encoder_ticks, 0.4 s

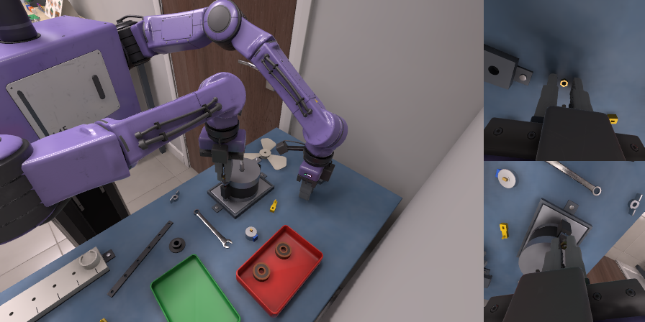R joints 100 6 81 87 70 100 -58, 441 78 112, 0 0 -100, -95 -30 0, 9. L joints 109 11 30 59 -18 -69 33, 634 194 19, 0 0 -100, -13 -99 0, 21. Torso joints 717. Base. Camera 646 -289 544, -29 67 -68, 91 41 1
3182,2112,2974,3043,2840,3182,1392,9,3287,2174,2384,2722,1839,1262,2429,21,717,0,0,2048

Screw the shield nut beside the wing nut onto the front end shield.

3219,2100,2929,3039,2902,3133,701,0,3277,2172,2382,2717,1835,1271,2422,21,717,0,0,2048
